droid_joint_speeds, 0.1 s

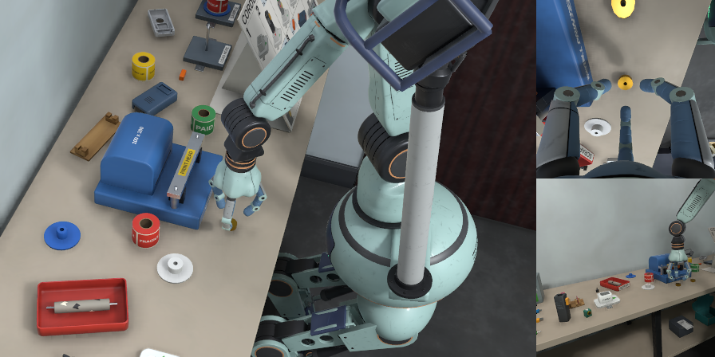R joints -28 -1 135 -9 37 -110, 257 146 51, -1 0 -100, -82 57 0, 47, tips 0 -32 147, 27 16 146, -28 16 146. Torso joints 166. Camera 182 1252 1354, 1 -68 -73, -98 -16 13

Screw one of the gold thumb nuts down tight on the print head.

[0.03, 0.12, 0.05, -0.03, -0.17, 0.01, 0.73, 0.000, 0.026, 0.000, -0.021, -0.010, 0.000, 0.021, -0.010, 0.000, 0.000]
